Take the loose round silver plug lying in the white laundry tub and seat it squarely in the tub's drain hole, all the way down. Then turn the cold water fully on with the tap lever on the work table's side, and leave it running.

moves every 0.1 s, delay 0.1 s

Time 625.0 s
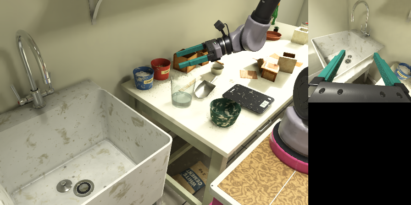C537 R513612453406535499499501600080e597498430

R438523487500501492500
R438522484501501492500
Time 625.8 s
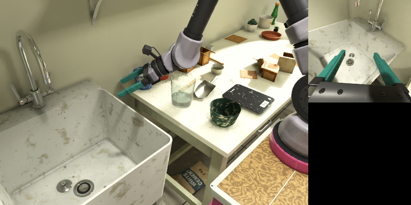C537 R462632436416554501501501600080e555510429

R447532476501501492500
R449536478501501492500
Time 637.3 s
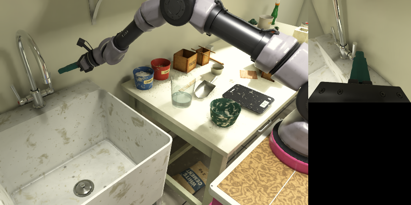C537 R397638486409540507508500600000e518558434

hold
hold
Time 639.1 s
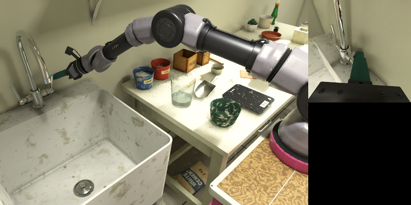C537 R387646480408539502502499600000e514568432

R506512471499498499500
R504514472
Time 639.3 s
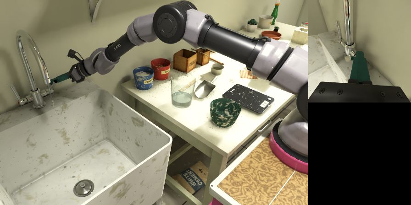C537 R390648475408540501501499600000e514566432

R503518477
R500518479499499499500
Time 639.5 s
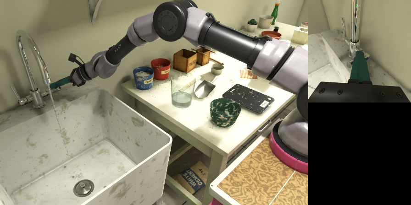C537 R391651471408540500500499600000e514566431

R502516489
R502513493
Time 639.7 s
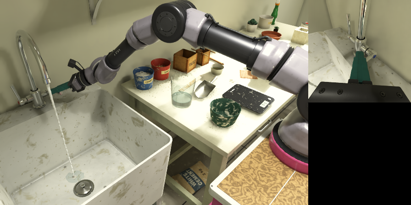C537 R390655468409541500500500600000e513567430

hold
hold
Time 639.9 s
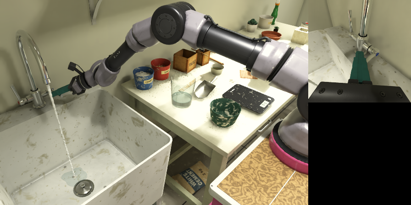C537 R390656467408540500500500600000e513568430

hold
hold
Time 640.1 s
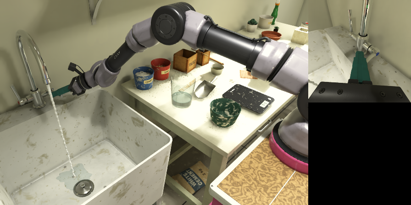C537 R390656467409540500500500600000e513568430

hold
R505494497500500500510
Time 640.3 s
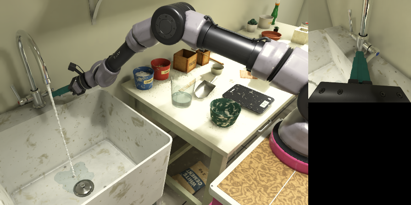C537 R390656467409540500500500600000e513568430

R511484496500500500540
R524473493500500500540e510460497
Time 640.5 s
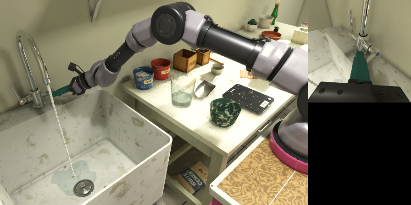C537 R391655466409541500499500600000e514564430

R536467489500500500540
R543468486500500500540
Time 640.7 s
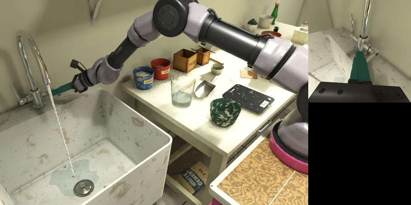C537 R397649465409540500500500600013e517553429

R544473487500500500540
R535479488500499500540
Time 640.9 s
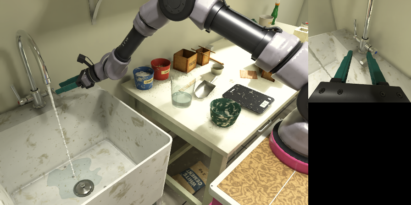C537 R407643462409540500500500600055e521542428

R524485492
R513492495
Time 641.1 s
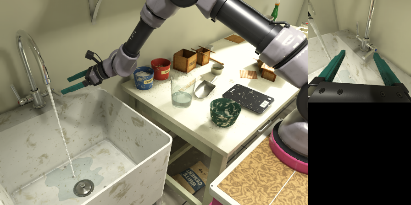C537 R413639460408540500500499600080e524537427

hold
hold
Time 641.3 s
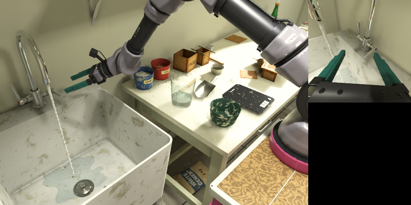C537 R415638459409540500499500600080e525536427

hold
hold
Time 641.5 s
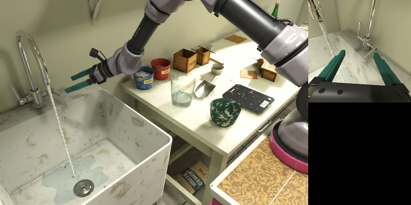C537 R415638459409540499499500600080e525536427

hold
hold
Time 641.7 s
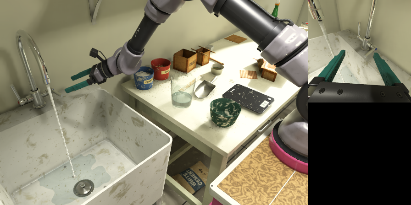C537 R415638459409540499499500600080e525536427

hold
hold
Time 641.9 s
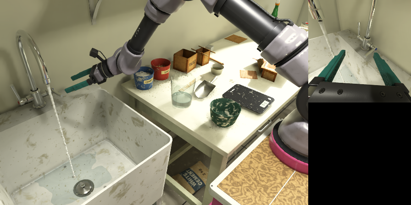C537 R415638459409540499499500600080e525536427

hold
hold
